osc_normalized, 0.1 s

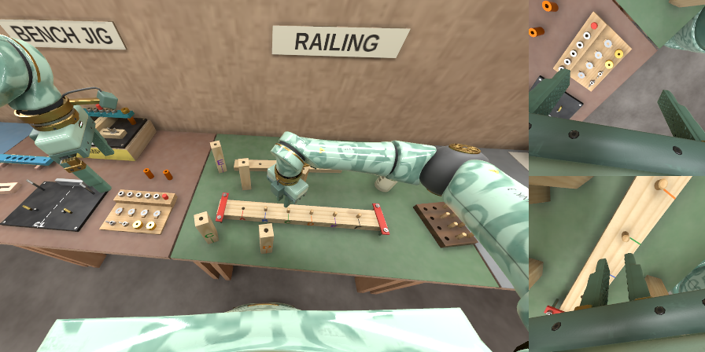R 419 -68 923, 0 0 -100, -77 -63 0, 21. L 406 352 1105, -1 0 -100, -92 -40 1, 110. Base. Head -1 52. Camera 126 -1 1416, 62 -1 -78, -2 -100 0

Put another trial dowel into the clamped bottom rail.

[-0.010, -0.152, -0.003, 0.000, 0.000, 0.000, 0.63, 0.000, 0.000, 0.000, 0.000, 0.000, 0.000, -1.00, 0.000, 0.000, 0.000, 0.000, 0.000]
